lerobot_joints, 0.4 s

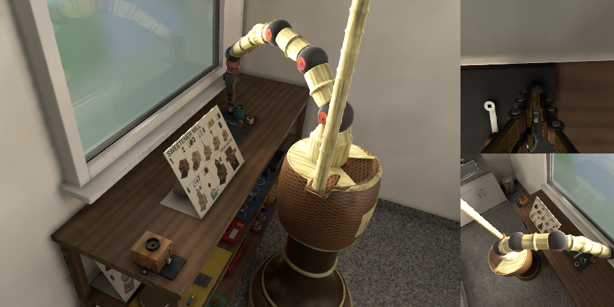R joints 23 49 19 58 1 54 -36, 732 -289 901, 0 1 -100, 23 -97 -1, 7. Torso joints 265. Base. Camera -338 1153 1823, 48 -66 -58, -79 -61 4
{"j1.pos": 22.6, "j2.pos": 48.6, "j3.pos": 19.3, "j4.pos": 57.6, "j5.pos": 0.6, "j6.pos": 54.1, "j7.pos": -36.5, "grip.pos": 5, "t1.pos": 265.2, "forward.pos": 0.0, "left.pos": 0.0, "turn_left.pos": 0.0}

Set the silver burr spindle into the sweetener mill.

{"j1.pos": 22.6, "j2.pos": 47.8, "j3.pos": 19.1, "j4.pos": 57.9, "j5.pos": 0.7, "j6.pos": 54.7, "j7.pos": -36.5, "grip.pos": 0, "t1.pos": 265.3, "forward.pos": 0.1, "left.pos": -0.1, "turn_left.pos": 0.0}
